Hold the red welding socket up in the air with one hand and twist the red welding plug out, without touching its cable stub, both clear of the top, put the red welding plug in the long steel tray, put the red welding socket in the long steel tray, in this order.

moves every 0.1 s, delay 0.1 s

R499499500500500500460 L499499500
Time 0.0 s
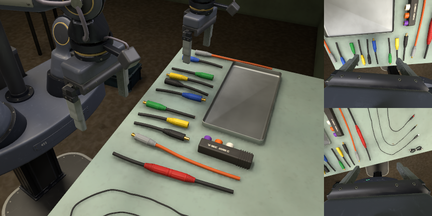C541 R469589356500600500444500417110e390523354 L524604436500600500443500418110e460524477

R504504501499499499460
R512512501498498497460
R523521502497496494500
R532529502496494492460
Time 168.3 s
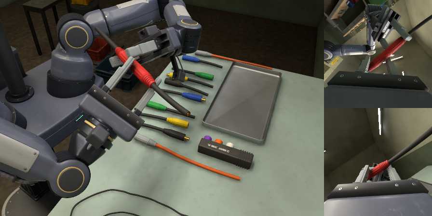C541 R490569364556454569581549467052e398545324 L476569373437482425567438458046e504589494

hold
R500498502496502498506 L498500499504499503506
R500495501496503501500 L498500499503499502500
R502494501495504506506 L498500499503500502500
R503493502495503509506 L498501499503500501500
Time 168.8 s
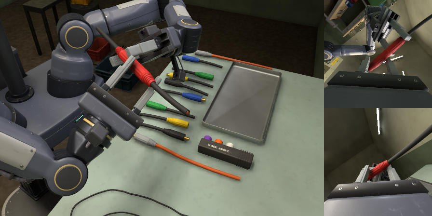C541 R490568363560459569577552464051e395542325 L476569373437481425567438460046e504589494

R503494502497501507500 Le500498500
hold
R501497501499501499506
hold
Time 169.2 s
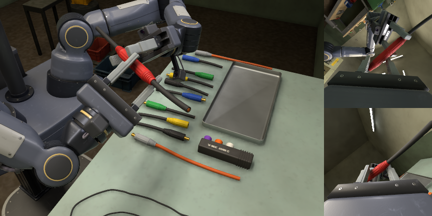C541 R491568363563465569573557463049e393539327 L476568373437481425566436460046e505590494

R500496502
R500496502499501498506
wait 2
R501495503498501502510
R502494504498501506497
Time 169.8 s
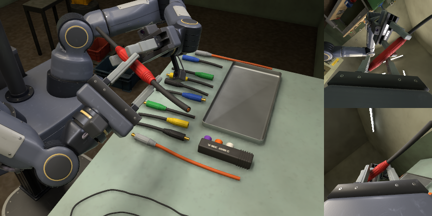C541 R491568363564466569571559462049e392538328 L476568373437481425566436461046e505590494

R503494504499501509500
R503495503500500511494
R503497501502499509489
R502495501504498506494
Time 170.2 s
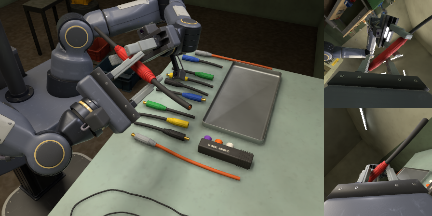C541 R492568364569476568561569462043e389535331 L476568373437480425566436461047e505590494

R502496501506497506500
R501495500507497505500
R500496501504498503500
hold
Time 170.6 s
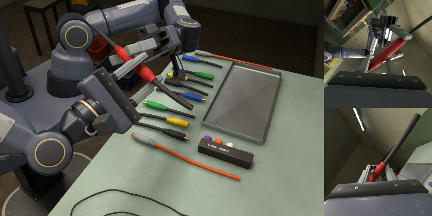C541 R493568363569477569556577470040e390535331 L476568373437481425566436461047e505590494

R499496502500500499500
hold
hold
hold
R500500502498500497500
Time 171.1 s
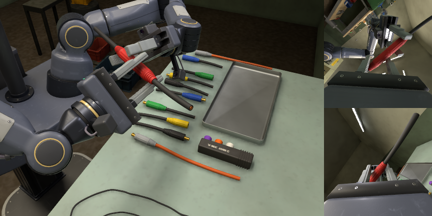C541 R493568363569477568556578470040e389535331 L476568373437481425566436461047e505590494

R500503502497500496500
hold
R499500501499500498497
R498501502496501496500
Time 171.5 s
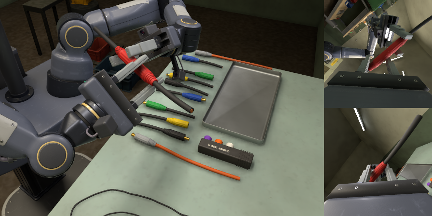C541 R493569363569476569558575468040e390536330 L476569373437482424567438460047e504589494

R497502503494502494508
R498502503495502495500
L499500499
R499501502496500498500
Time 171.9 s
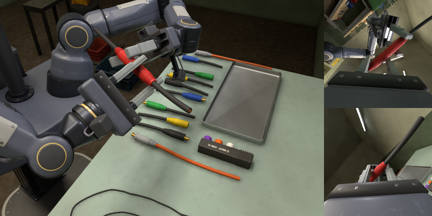C541 R493569364569475568560572465041e390536330 L476569373437482425566437459047e504590494

hold
hold
hold
R499501502495501496500
R499501502493501495500
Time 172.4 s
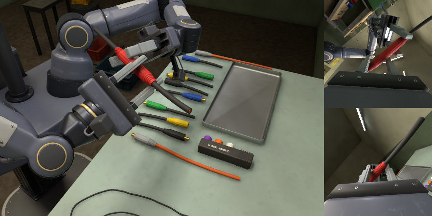C541 R493569364569475568561571465041e390536330 L476569373437482425566437459047e504590494

R499501502493502494508
R499501502492502494500
hold
hold
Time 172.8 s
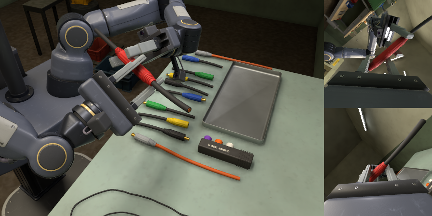C541 R493569363569475568563567461043e390536330 L476570373436482425565436460047e505590494

hold
R499502503495500497508
hold
hold
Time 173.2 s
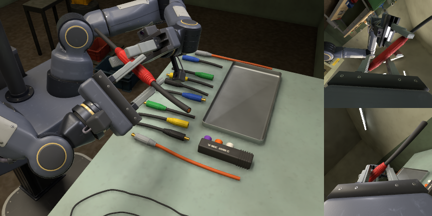C541 R493569363569475568564566460044e390536330 L476569373436482425566437460047e504590494

R499501503496500498490 L499499498504500503490
R499501503496500498490
hold
hold
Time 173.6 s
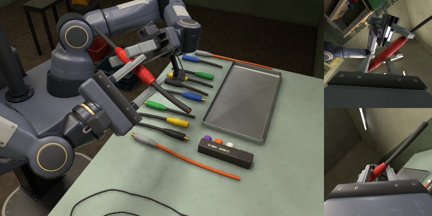C541 R493569363569475568563566460044e390536330 L476569373437482425566437459047e504590494

R499502503 L499500498504500503500
R499502503495500499500 L498500498505500503500
R500502503495500500500 L498499498506500503500
L498499498506500503500
R500502504495501499500 L497500498506501503500
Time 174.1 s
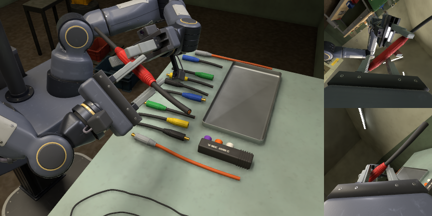C541 R493569363569476568562568461044e390536330 L476569373437483424567438458047e504588495

R500502504495501499500 L497500498507501504500
R500501504494501496500 L497499498507501506500
R499500503494501493500 L498499498506502508500
R498500502493502491500 L499499499506502510500
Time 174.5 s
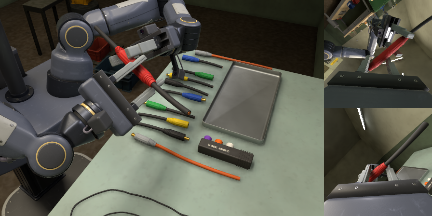C541 R493569363569475568562568461044e390536330 L476569373437482425567440457047e504588495

R497500502491502489500 L500499499507502511500
R496500502490502489500 L501499499508501512500
R497501501490501489500 L502500499509501512500
R497501502489500489500
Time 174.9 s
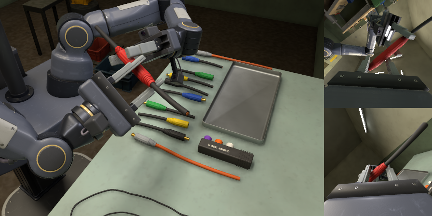C541 R493569363571472565563567460044e390537329 L476569373435478427569441457047e505592493

R497500502
hold
L502499499
hold
R496500502488500490500 L502499499511499511500
R496500501488500489500 L503499499511500512500
hold
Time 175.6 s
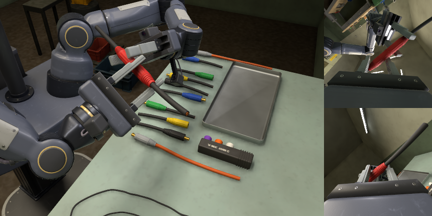C541 R493569363570470565564566460044e391537329 L476569373435477427569442457047e505592493

L503500499511499511500
R496501502
hold
hold
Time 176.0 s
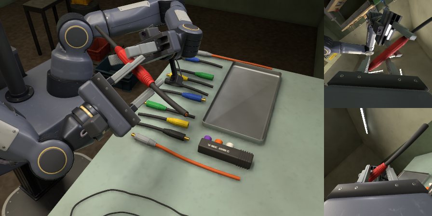C541 R493569363570470564564566460045e391537329 L476569373435476428569442457047e505593493

R496500501487500489500 L504500499511499511500
R496500501487500488500 L504500499511499512500
R496500501487500488500
L504499499512499512500
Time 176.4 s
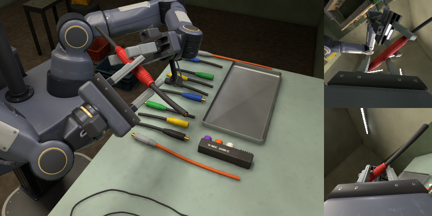C541 R493569363570469564565565460045e391537328 L476569373435475428570443457047e505594493

hold
hold
R495500501486500489500 L504500499
R495500501486500488500 L504500499512499512500
hold
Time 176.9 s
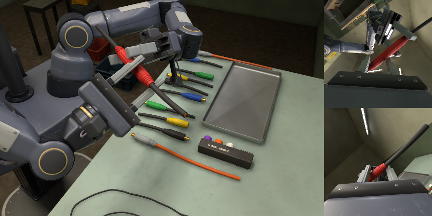C541 R493569363570468564565564460045e391537328 L476569374435475429570443456047e506594493

hold
hold
R496500501486500489500 L505499499513498512500
R495500501486500488500 L505499499513498513500
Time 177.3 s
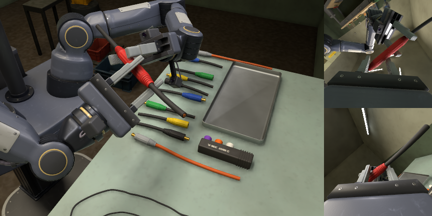C541 R493569363570468563566564459046e391538328 L476569374435474429570444456047e506594493

L505500499
R496500501488500490490
R496500501488500490490
R496500501488499491490
R495500501488499491500
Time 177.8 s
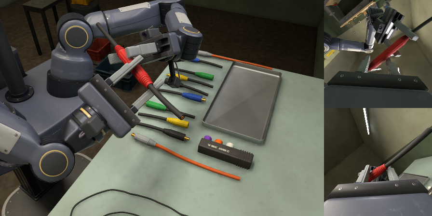C541 R493569363570467564567561458048e391538328 L476569374435473429571446455047e506594493

hold
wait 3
R496499501489500490500 L506500499511498510500
R496499501489500489500 L506500499510498511500
hold
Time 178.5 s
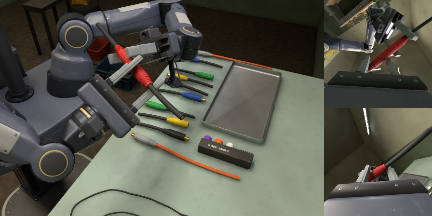C541 R493569363570466563567561458048e392538328 L476569374435473429571446455047e506595493

hold
hold
R495500502489499490500 L505500498511498511500
R495500501490499489500
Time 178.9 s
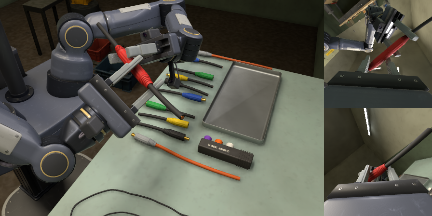C541 R492569363570465563568560458048e392538327 L476569374435471429572447456047e506596492

L506501498511498511500
hold
L505500499
hold
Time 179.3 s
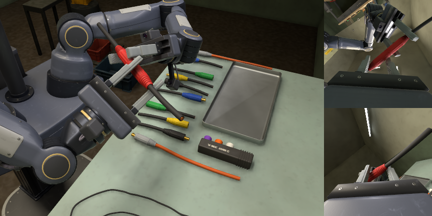C541 R492569363569464562569560459048e392539327 L476569374436470430573448456047e506597492

hold
R496499502489499490500 L506500499510498510500
R496499502489499489500 L506500499509498511500
L505500498510498511500
hold
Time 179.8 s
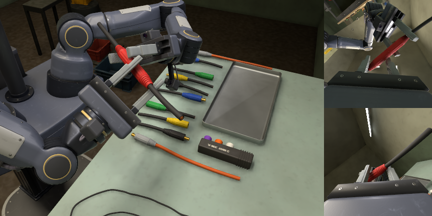C541 R493569363568462562570559459048e393540326 L476568374436468430574449457047e506599492

hold
R496500503489500492500
hold
hold
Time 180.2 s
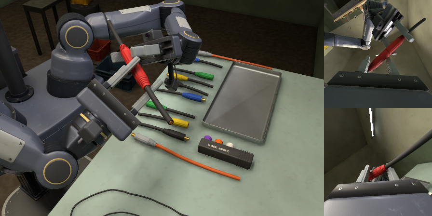C541 R491569362566461564573553457048e393540326 L478568374440467427578455456047e505598495

R501501505495500500506 L496501497505502500506
R501501505495500502500 L496501497505501498500
R500500504 L496500497
R500500504496501501500
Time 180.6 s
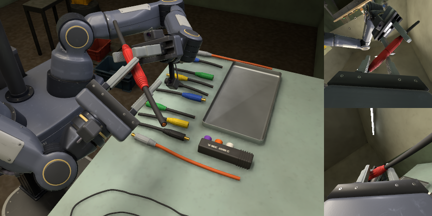C541 R491569362566463565573554457047e392540326 L478569374440469426577454456046e505596495

hold
hold
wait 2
R500499503500500501505 L497500499501500499505
R499499501503499503500 L498499500498499497500
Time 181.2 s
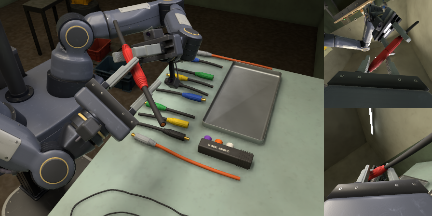C541 R491569362567464565572554457047e392539327 L478569374440470426577454456047e505596495

R499499500506498505500 L499499500495498495500
R499500500507497507505 L499500499494498494505
R499501500509496508505 L499500499493497492505
R498501501510495509505 L499499499491496491505
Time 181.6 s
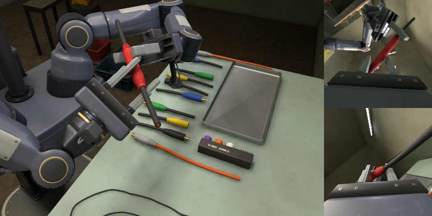C541 R491569361567464564568564464039e392539326 L478569374439468427574445462040e505599494

R498501501510495509505 L499499500491496490505
R499500500506497506505 L499499500494498494505
R499499500502499502505 L499499500498499498505
R499499500500500500505 L498499500500500500505
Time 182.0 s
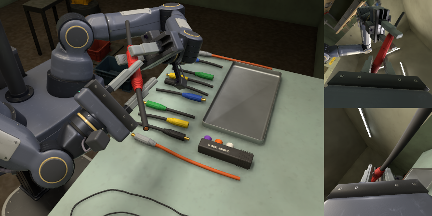C541 R491569361568463564563574476031e392540326 L478569374439468428569434472031e506602493

R499499500500500500490 L499499500500500500490
R499499501500500500490 L499499500500500500490
L497500500501501500490
R500499501500500500500 L496500500500501498490
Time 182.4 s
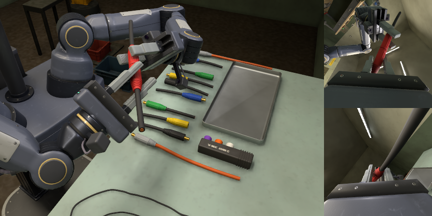C541 R491569361567462564563575478028e392540326 L479568374440467427569433473028e506603493

R500499501502500500500 L496500499498501496490
R501499501505499501490 L496500499496500494500
R501498501508498502500 L496500499494500491500
R501498502511498503490 L496500499492500489500
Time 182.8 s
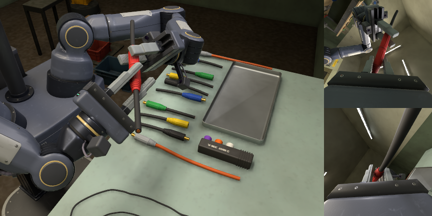C541 R490569361567459562562577485026e393541325 L479569374438467429565427478026e506604492

R500498502512497503490 L495500499491501487490
R500498501512497503490 L496500498490500487500
R500498501513496503490 L497500498489500486490
R499498502513496503490 L498500498489500487490
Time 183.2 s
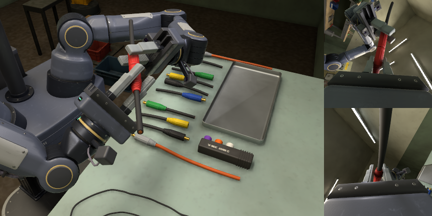C541 R491569360566451557558581501023e395544322 L478569374433468433550414490023e507606488

R499498502513496503500 L498501498490500488490
R499498502509497502500 L498500499493500491500
hold
L499499499
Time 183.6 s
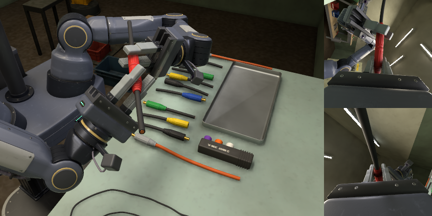C541 R491568360566446553555582515021e396546321 L478569374428472437537407500021e508607486

R498499502501499500500
hold
R499499503501499500525
hold
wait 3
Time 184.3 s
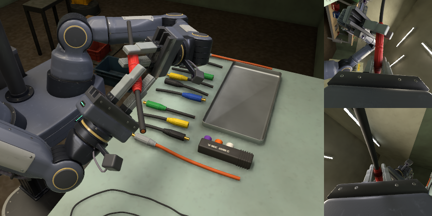C541 R491568360565446553555582516023e396546321 L478569374428472437537407500021e508607485

hold
hold
R500501501502501503500 L499500501501499497500
R503504502504502506500 L500502501503497493500
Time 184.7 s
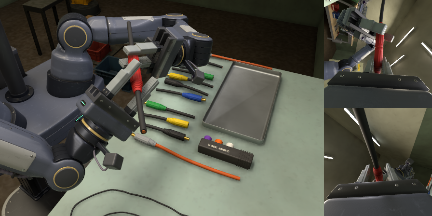C541 R491568361565446553555582517046e396546321 L478569374428472437536407500021e508606486

R505506504506502509500 L501505502504495488500
R507508505507503512500 L503507502505494485500e497476511
R507509506506504514500e497491507 L504508502506493484500
R507509506505504514500 L503508502507493483500
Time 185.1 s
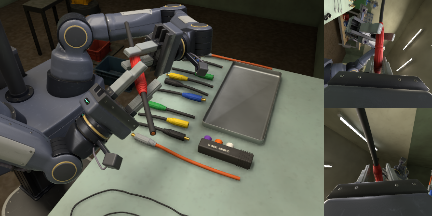C541 R494571362575452545543588523046e396543323 L479572374429489430519402496021e507596491

R506509506504503514500 L503508502507493483500
R506507506502503514500 L504507501506493483500
R506509506500504514500 L504509502506493483500
R506508505499504513500 L504509502506494483500
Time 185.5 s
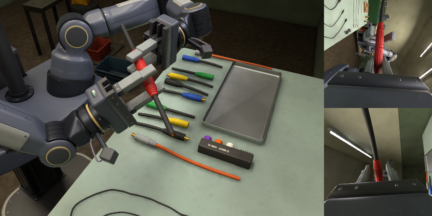C541 R497575365586467540525594525046e393539327 L481576375437513423496401487021e502582496

R505507505497504512500 L505509502506494483500
R504508505496505512500 L505508502506493484500
R504507505494505512500 L505508502506493484500
R504506505493505511500 L505509502507493483500
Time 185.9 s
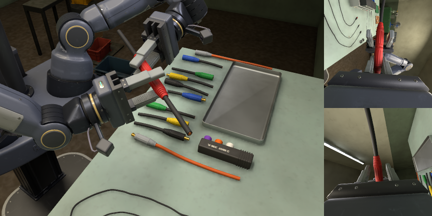C541 R500579367593485535509598519046e390534333 L484580376451534420474406476021e496569499

R505506503492505510500 L505509502507493483500
R504506503491506509500 L506509502506493483500
R504505503489506507500 L506509503506493483500
R504505504488507506500 L506508503506493484500
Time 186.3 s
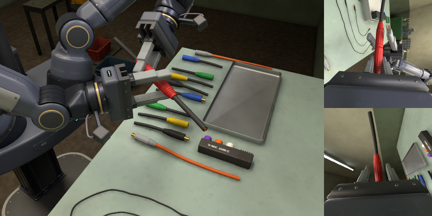C541 R502582368596502528496600507046e388529339 L487584376469552420456418464021e487555500

R503503502489507505500 L505507503506494486500
R501502502491505504500 L504506502505496488500
R500501501495503502500 L502503501502498493500
L500501500501499497500
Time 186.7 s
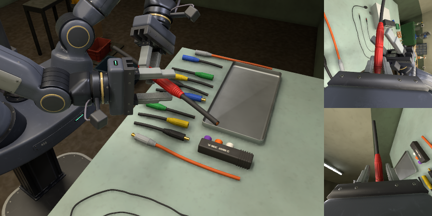C541 R503583369597511519490599492046e388526344 L489588377486563423444431454021e480546499

L500499501
R499499500
hold
R499500498
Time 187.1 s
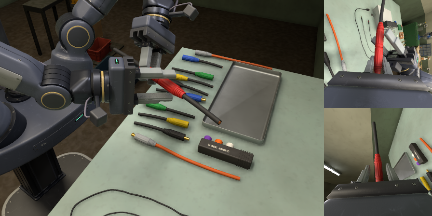C541 R504584369598512518490599492046e388526344 L489588378487563423444432453021e480545499

R499501496499500500460
R500501496499500500460
R499500498500500500460
hold
